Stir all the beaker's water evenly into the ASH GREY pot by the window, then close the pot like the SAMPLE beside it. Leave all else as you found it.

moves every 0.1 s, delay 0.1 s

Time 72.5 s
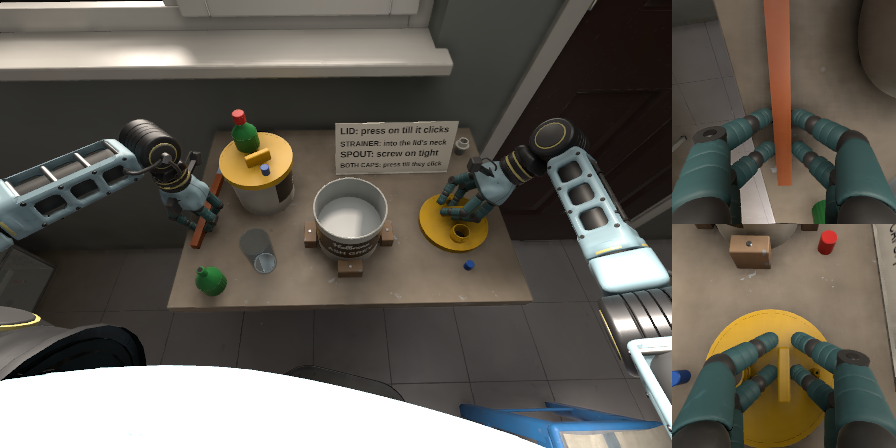C559 R562635344443582497495500600009t519488632i519514631m481513632r481486631e592589269 L425641340500600500599500488017t519514630i519482631m481483631r481516631e383571277

Rt500506500i500495500m500500499r500500499 Lt500507501i500496500m500495500r500509500
Ri500495500m500500499r500500499 Lr500506500
Ri500495500 L500497499r500502500
Rt500504498i500495498m500492498r500507498 L500492499r500499500
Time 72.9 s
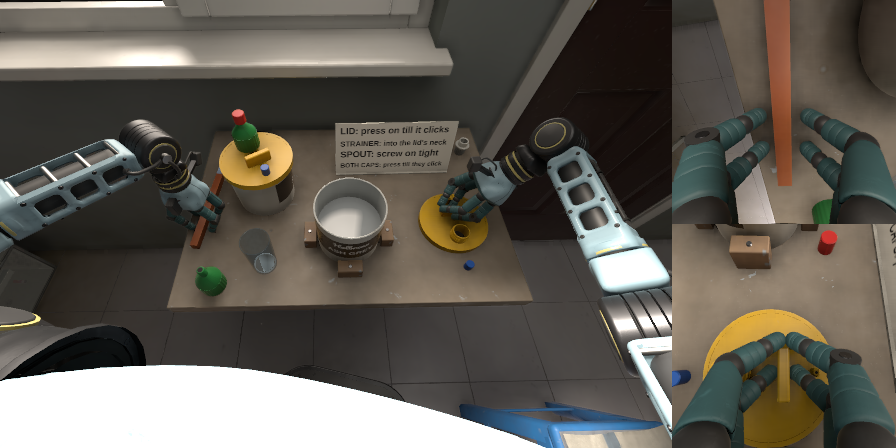C559 R562635344443582497495500600000t519494632i519509631m481513632r481486631e592589269 L425641340500600500599500488031t519523631i519476631m481477631r481525631e384571277

R501496499t500515492i500480489m500477489r500523490 L500484500
R501489499t500510495i500487493m500484493r500515494 L498474502
R499479498500501500500t500503499i500497498m500494498r500505498 L490471508
R495469498500504500500t500502499i500498498r500505498 L478474519
